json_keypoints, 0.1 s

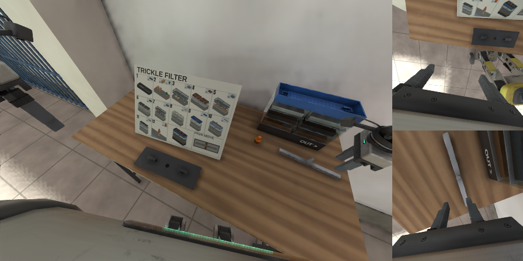R 378 -433 101, 0 0 -100, 88 -47 0, 40. L 259 391 302, 0 0 -100, -35 -94 0, 106. Base. Head 10 52. Camera 113 13 511, 61 11 -79, 17 -99 0
{"right": {"points": [378.5, -433.2, 220.9, 351.5, -418.9, 101.0, 404.4, -446.8, 100.7]}, "left": {"points": [259.2, 390.7, 422.0, 236.7, 331.9, 302.1, 281.3, 449.4, 302.0]}, "base": [0.0, 0.0, 0.000], "head": [0.173, 0.908]}

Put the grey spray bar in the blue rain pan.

{"right": {"points": [377.7, -433.4, 220.7, 350.8, -419.1, 100.8, 403.7, -447.0, 100.6]}, "left": {"points": [260.3, 390.1, 422.0, 237.6, 331.4, 302.0, 282.2, 448.9, 301.9]}, "base": [0.7, 0.0, 0.021]}
